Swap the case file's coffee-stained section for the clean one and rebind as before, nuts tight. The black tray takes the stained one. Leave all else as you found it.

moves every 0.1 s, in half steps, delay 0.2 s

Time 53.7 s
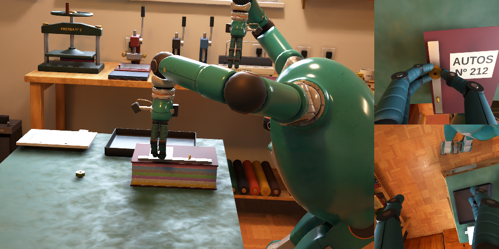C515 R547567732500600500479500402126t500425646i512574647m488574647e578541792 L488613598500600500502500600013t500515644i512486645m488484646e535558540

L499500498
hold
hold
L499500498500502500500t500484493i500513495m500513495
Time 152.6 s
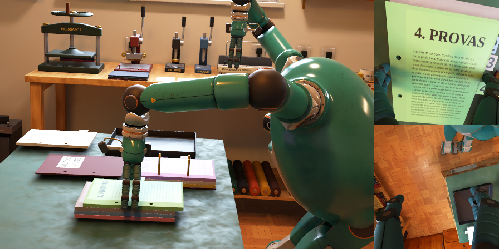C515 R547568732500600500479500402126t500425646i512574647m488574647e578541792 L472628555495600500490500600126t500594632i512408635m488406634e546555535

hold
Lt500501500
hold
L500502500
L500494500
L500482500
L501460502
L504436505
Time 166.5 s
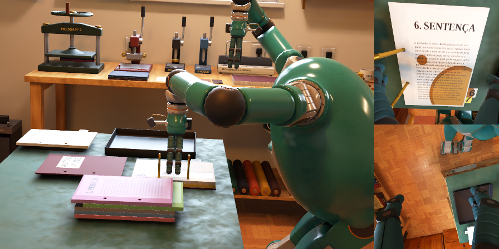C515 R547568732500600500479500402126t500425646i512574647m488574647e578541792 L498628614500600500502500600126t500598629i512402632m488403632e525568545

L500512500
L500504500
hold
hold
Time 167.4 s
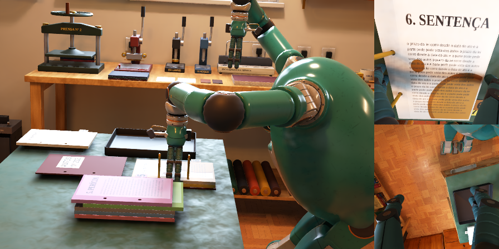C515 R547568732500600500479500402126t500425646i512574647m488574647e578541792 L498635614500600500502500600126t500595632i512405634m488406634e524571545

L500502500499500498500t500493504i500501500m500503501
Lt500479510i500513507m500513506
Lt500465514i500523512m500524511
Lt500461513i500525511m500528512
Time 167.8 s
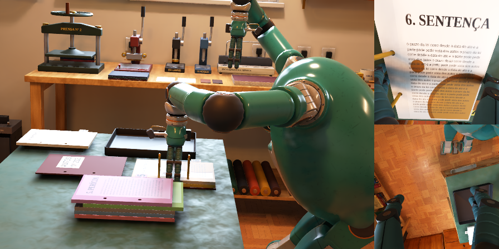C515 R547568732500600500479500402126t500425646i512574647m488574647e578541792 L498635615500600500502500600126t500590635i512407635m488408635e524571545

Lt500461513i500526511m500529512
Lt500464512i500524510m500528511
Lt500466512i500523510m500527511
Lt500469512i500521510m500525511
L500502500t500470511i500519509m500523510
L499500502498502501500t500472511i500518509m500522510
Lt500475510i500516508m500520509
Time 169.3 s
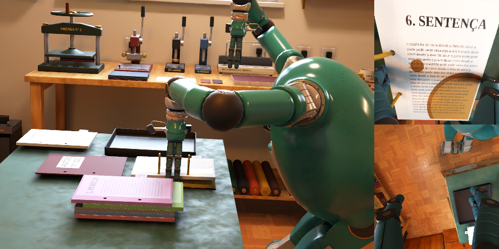C515 R547567732500600500479500402126t500425646i512574647m488574647e578541792 L497631615500600500503500600126t500588637i512409635m488409635e524570545

L500446500t500474511
L500446500t500475510i500517508m500523510
L500446500
L499444504t500476510i500516508m500521510
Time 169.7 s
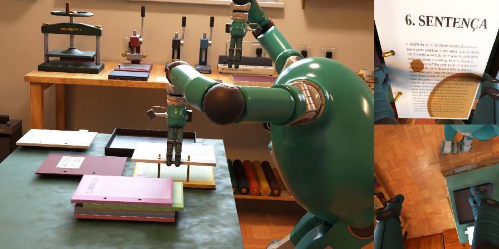C515 R547568732500600500479500402126t500425646i512574647m488574647e578541792 L497620615500600500503500600126t500588637i512409635m488409635e524566546

L496444516500502500500e484484517
L487460548500506500500t500475510i500517508m500522510
L477478579499508498500e429506572
L470492598501510498500e431492584
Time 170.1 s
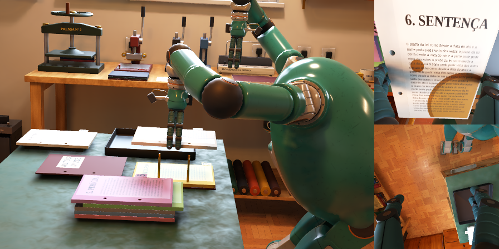C515 R547568732500600500479500402126t500425646i512574647m488574647e578541792 L497608617500600500503500600126t500588637i512409635m488409635e523563548

L469496603502510499500e439484586
L471498602e447484590
Re506494500 L471498602e454482592
L471500602i500518509m500524510e460492593
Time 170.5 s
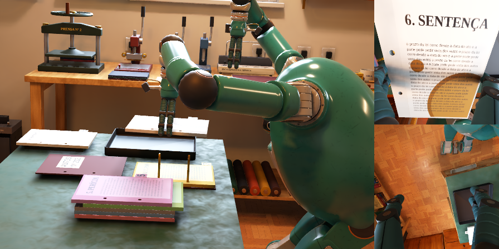C515 R547568732500600500479500402126t500425646i512574647m488574647e578541792 L491605636501600500510500599126t500588637i512409635m488409635e508562564

L471500600e464500598
L471498600e472498600
L474504597t500474511i500518509
L475518588
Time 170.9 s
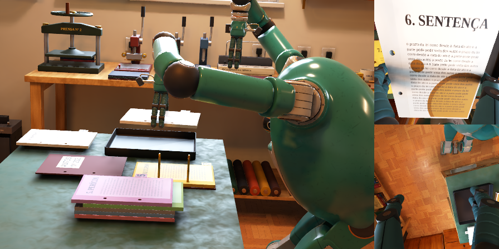C515 R547568732501600500478500402126t500425646i512574647m488574647e578541792 L485605658501600500511500599126t500588637i512409635m488410636e499560585

L477532578
L480546562t500475510i500517508m500523510
L486558546
L492566529t500477510i500515508m500521510
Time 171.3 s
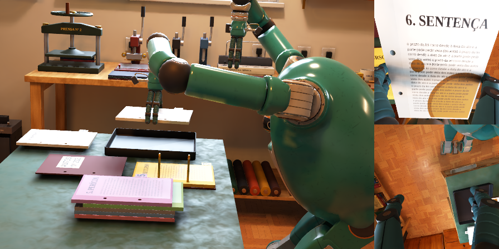C515 R547568732500600500479500402126t500425646i512574647m488574647e579541792 L479609677501600500511500599126t500589637i512409636m488410636e496562605

L495566518t500475510i500517508m500523510
L496566509t500474511
L499560502e498528501
L500548500e499520496
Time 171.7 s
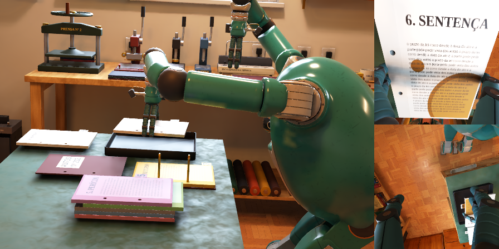C515 R547568732500600500479500402126t500425646i512574647m488574647e579541792 L477623684501600500511500599126t500589637i512409636m488410636e495569612

L500532500e499514498
L500516500t500476510e500508500
hold
hold
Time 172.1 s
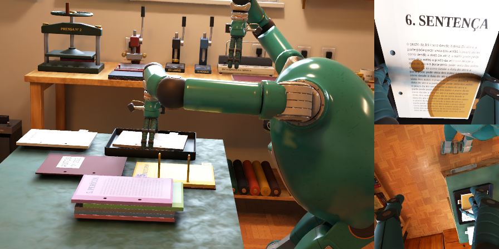C515 R547568732500600500479500402126t500425646i512574647m488574647e578541792 L477634685501600500511500599126t500589637i512409636m488410636e495574612

hold
L502500499t500488506i500508505m500511506
Lt500499500i500500501m500500501
Lt500501499i500498499m500498499
Lt500503498i500498499m500498499
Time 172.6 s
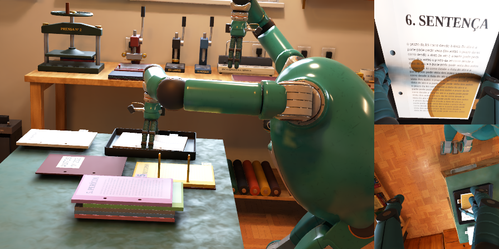C515 R547568732500600500479500402126t500425646i512574647m488574647e579541792 L477635685500600500511500599126t500589636i512409636m488410636e495575612

Lt500505496i500496497m500496497
Lt500507494i500495496m500495497
Lt500506495i500496497
hold
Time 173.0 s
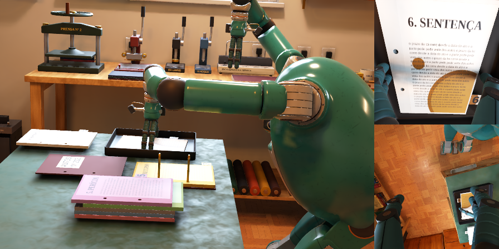C515 R547568732500600500479500402126t500425646i512574647m488574647e579541792 L477634685500600500511500599126t500592634i512407634m488407634e495575612

Lm500499499
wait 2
Lm500499499
L500496500
L500486500
L500466500
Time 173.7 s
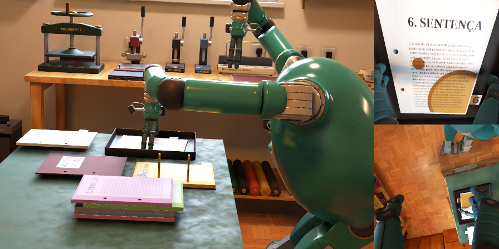C515 R547568732500600500479500402126t500425646i512574647m488574647e579541792 L477635685500600500511500599126t500597630i512404632m488404632e495575612

L500448500
L494434500
L480428497
L458440491500496500500
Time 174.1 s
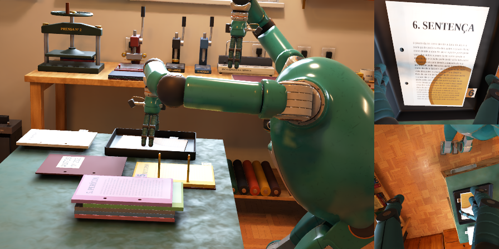C515 R547568732500600500479500402126t500425646i512574647m488574647e579541792 L477628685500600500511500599126t500597629i512404632m488404633e495572612

L432464486500494500500
L414484483500492500500
L407496481498492501500e504492530
L412500484498492501500e507492540
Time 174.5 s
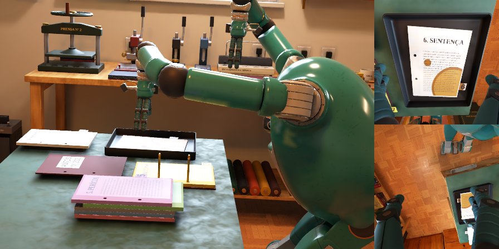C515 R547568732500600500479500402126t500425646i512574647m488574647e579541792 L468616683500600501508499600126t500597629i512404632m488404633e495566613

Re496504501 L423500487501494502500
L441500490501496502500
L458502491499496502500
L476498496
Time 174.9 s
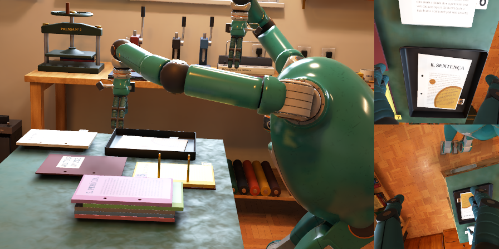C515 R547567732500600500479500402126t500425646i512574647m488574647e578541792 L450615680501600500503500600126t500597629i512404632m488404633e496565622

L491500498
hold
L500500500500500500500
hold
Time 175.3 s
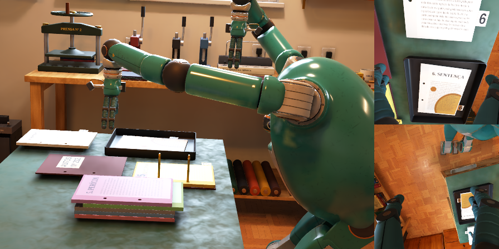C515 R547568732500600500479500402126t500425646i512574647m488574647e578541792 L444615678500600500501500600126t500597629i512404632m488404633e497565627

hold
L500500500
L499500496 B500500499
L500500494500498500500 B500500498
L500500492 B500499496
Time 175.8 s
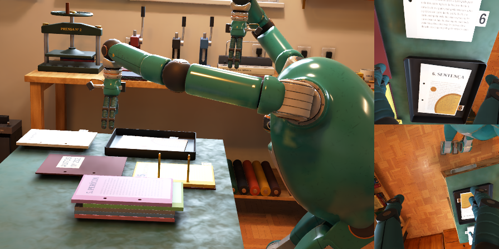C515 R547568732500600500479500402126t500425646i512574647m488574647e578541792 L444615678500600500501500600126t500597629i512404632m488404633e497565627

L499500488500498500500 B500499495
L498500486500498500500 B501500494
L499500482500498500500 B501500493
L498502478500496500500 B500500492
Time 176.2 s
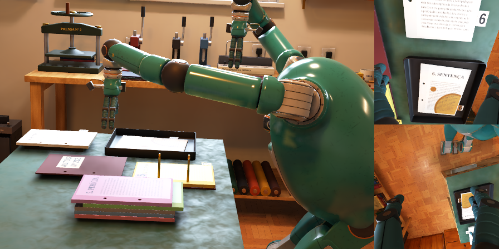C515 R548568733500600500478500403126t500425646i512574647m488574647e579541793 L444615678500600500501500600126t500597629i512404632m488404633e497565626

L499502475 B500499491
L499500475500496500500 B500499489
L498500471500494500500 B501499488
L497500468500494500500 B501499487
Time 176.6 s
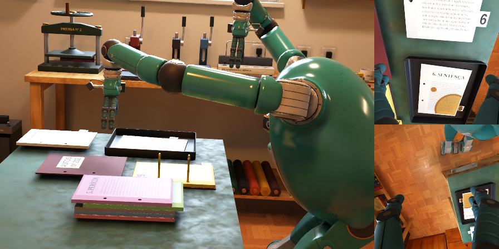C515 R550568734500600500475500403126t500425646i512574647m488574647e582541793 L444615678500600500501500600126t500597629i512404632m488404633e494565623

L496500466500494500500 B501499487
L498500463500494500500 B500499485
L499500461500494500500e497492459 B500499484
L499500459500494500500e497492459 B501499483
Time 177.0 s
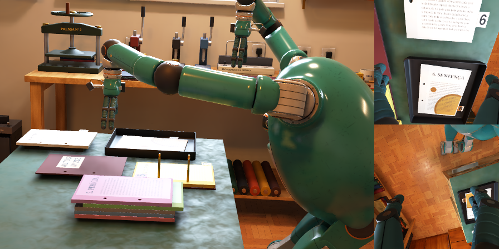C515 R552568737500600500472500404126t500425646i512574647m488574647e587541795 L444615678500600500500500600126t500597629i512404632m488404633e492566621

L496498457502494499500 B501499483
L497502453499492498500 B501499482
L497498453499492498500 B501499481
L498500451500492500500 B501499480
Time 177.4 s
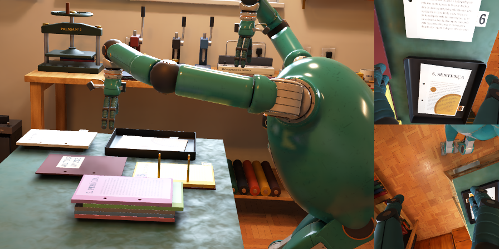C515 R556568740500600500467500406126t500425646i512574647m488574647e594541796 L444616678500600500501500600126t500597629i512404632m488404633e489565618

L498502449500492500500 B501499479
L497500447500492500500 B501499479
L497500447500492500500 B501499478
L497500445500490500500 B501498477
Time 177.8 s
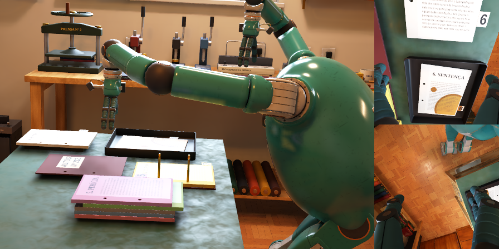C515 R561568744500600500461500408126t500425646i512574647m488574647e602541798 L444615678500600500501500600126t500597629i512404632m488404633e486565616

L496500443499490498500 B501498477
L496500443499490498500 B501499477
L497500440500490500500e507492446 B501499476
L497500438500490500500 B501499475
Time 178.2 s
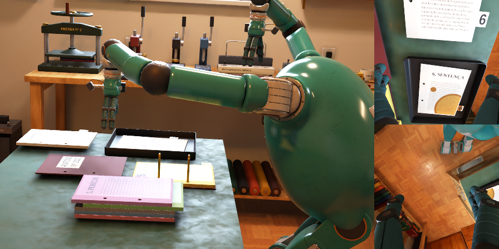C515 R566568748500600499455500411126t500425646i512574647m488574647e611541799 L444615678500600500501500600126t500597629i512404632m488404633e483566615

L497500438500490500500 B501498475
L497502440500490500500 B501498475
L495500439500490500500 B501498475
L495500439500490500500 B501499475
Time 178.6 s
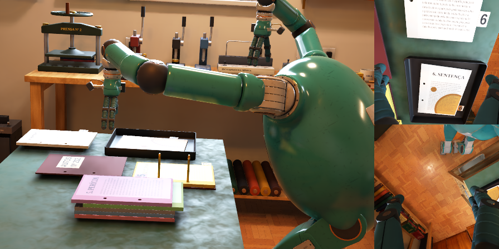C515 R573568751500600499449500414126t500425646i512574647m488574647e621541799 L444615678500600500500500600126t500597629i512404632m488404633e480565613

L497500438500490500500 B501499475
L497500438500490500500 B501499475
L496500437499490498500 B501498475
L497500438499490498500 B501498475
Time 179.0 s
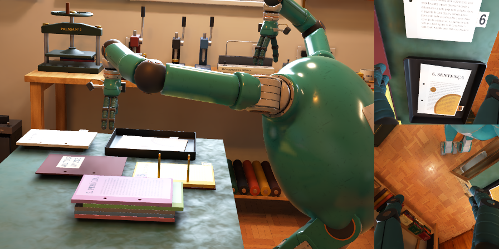C515 R579568755500600499442500418126t500425646i512574647m488574647e631541798 L444615678500600500500500600126t500597629i512404632m488404633e479564612

L497500438500492500500 B501498475
L497500440500492500500 B501499475
L497500438500490500500 B501499476
L495500441500490500500 B501499476
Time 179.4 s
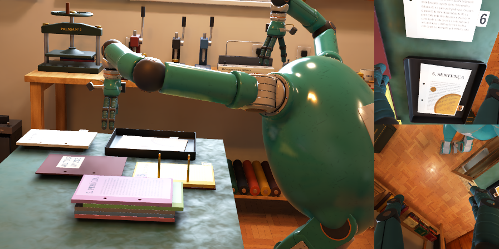C515 R586568758500600499436500423126t500425646i512574647m488574647e641541797 L444615678500600500501500600126t500597629i512404632m488404633e478563611

L496500443498490501500 B501498477
L497500445500490500500 B501498477
L499500444500490500500 B501499477
L497500445500492500500 B501499478
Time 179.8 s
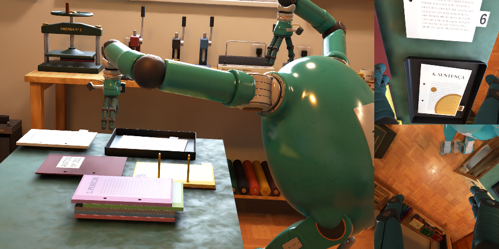C515 R593568760500600499431500428126t500425646i512574647m488574647e651541795 L444615678500600500501500600126t500597629i512404632m488404633e478560611

L495500447499492498500 B501499479
L498500449499492498500 B501499479
L498500451500492500500 B501499479
L497502453500492500500 B501498481
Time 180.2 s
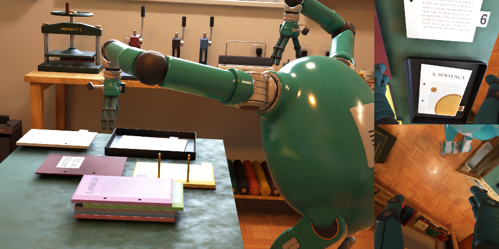C515 R599567761500600499426500432126t500425646i512574647m488574647e659541793 L444615678500600500501500600126t500597629i512404632m488404633e479558611

L497500455500492500500 B501498482
L498500457498494501500 B501499482
L497500459500494500500 B501499483
L497502461500494500500 B500499484
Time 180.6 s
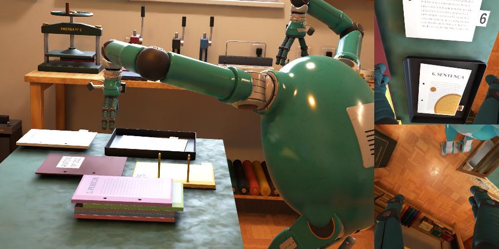C515 R605568762500600499422500437126t500425646i512574647m488574647e667541791 L444615678500600500500500600126t500597629i512404632m488404633e480555612

L498500463500494500500 B500499485
L498498465500494500500 B501499486
L497500470500494500500 B501500488
L497502474 B500500489
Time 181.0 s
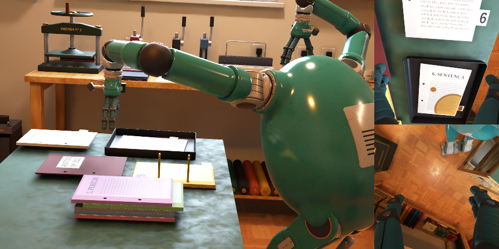C515 R610568763500600499419500441126t500425646i512574647m488574647e673541788 L444615678500600500501500600126t500597629i512404632m488404633e482552613

L499500473500496500500e512500482 B500499489
L499500475500496500500 B501499490
L499498482500496500500 B501499492
L497502484 B500500493
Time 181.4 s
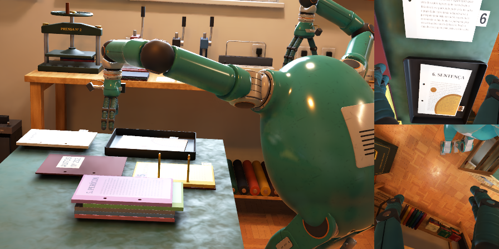C515 R613568763500600499417500444126t500425646i512574647m488574647e677541786 L444616678500600500501500600126t500597629i512404632m488404633e483551614

L499502484500498500500 B500500494
L500500485500498500500 B500500495
L500498492 B500500496
L499500496
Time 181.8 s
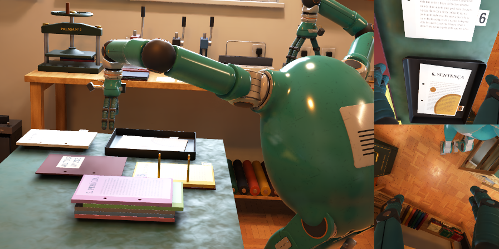C515 R616567763500600499416500446126t500425646i512574647m488574647e680541785 L444615678500600500501500600126t500597629i512404632m488404633e484550615

hold
hold
hold
L498500501
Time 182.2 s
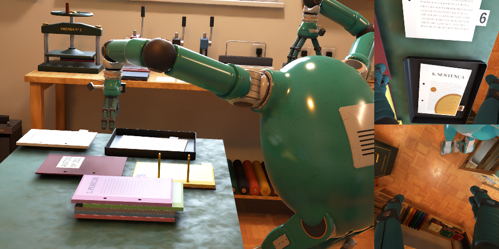C515 R616568763500600499416500446126t500425646i512574647m488574647e681541784 L444615678500600500501500600126t500597629i512404632m488404633e484550615

L485502500
L471502500
L445504503
L423506506
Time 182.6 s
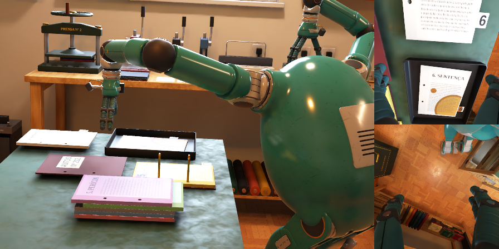C515 R616568763500600499416500446126t500425646i512574647m488574647e681541784 L442616678500600500501500600126t500597629i512404632m488404633e483550615

L407508504
L399508504
L395508505
L397510505
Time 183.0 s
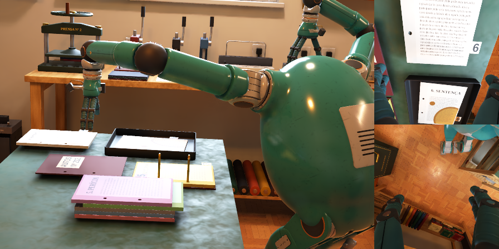C515 R616568763500600499416500446126t500425646i512574647m488574647e681541784 L425617679501600500501500600126t500597629i512404632m488404633e478554623

L407518504
L424526505
L453530503
L480530502
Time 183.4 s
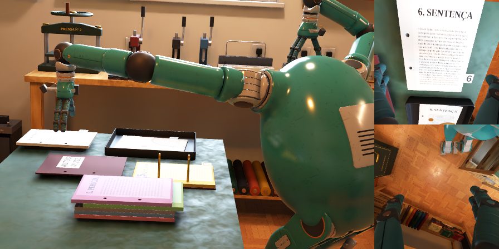C515 R616568763500600500416500446126t500425646i512574647m488574647e681541784 L404620680501600500501500600126t500597629i512404632m488404633e470562641

L494518500
hold
L500500500
hold
